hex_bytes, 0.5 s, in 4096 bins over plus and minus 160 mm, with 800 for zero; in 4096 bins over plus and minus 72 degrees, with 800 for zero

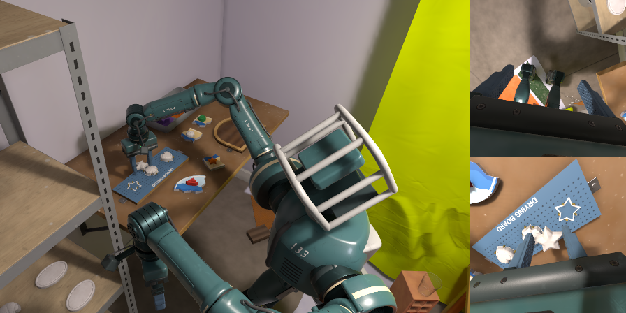R -269 843 936, -1 100 0, -80 0 -60, 48. L -127 744 434, 0 100 0, -31 0 95, 110. Base. Camera 1765, 5 64 77, 100 -7 0

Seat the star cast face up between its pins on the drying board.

91FA188D27FF80390F9A9800800800800800800000800800800
